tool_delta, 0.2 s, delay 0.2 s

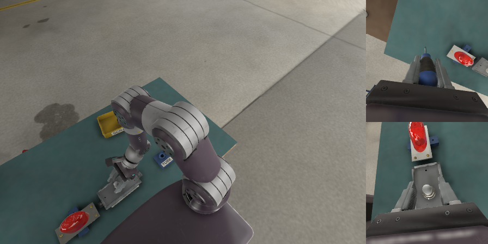R -287 776 223, -55 68 -48, -66 0 75, 50. L -582 603 -76, -2 100 5, 52 -3 85, 30. Base. Camera 858, 0 82 58, 100 0 0

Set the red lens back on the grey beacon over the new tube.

R558497491500491500535 L499500499500500500491 B500500500
